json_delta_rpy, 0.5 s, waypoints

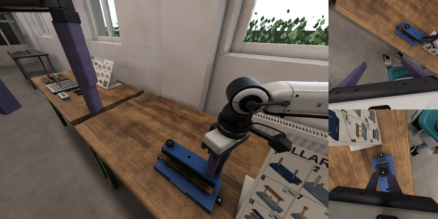R 369 -166 162, 0 0 -100, -49 87 0, 29. L 328 178 429, 0 0 -100, 0 -100 0, 128. Base. Camera 159 -2 528, 84 -2 -55, -2 -100 0

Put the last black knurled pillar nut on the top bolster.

{"right": {"position": {"x": 1.0, "y": -0.3, "z": -2.0}, "rotation": {"roll": 0.0, "pitch": 0.1, "yaw": -64.7}, "grip": 0.00}, "left": {"position": {"x": 0.1, "y": -0.1, "z": 0.0}}, "base": {"forward": -0.3, "left": 0.0, "turn_left": 0.0}}
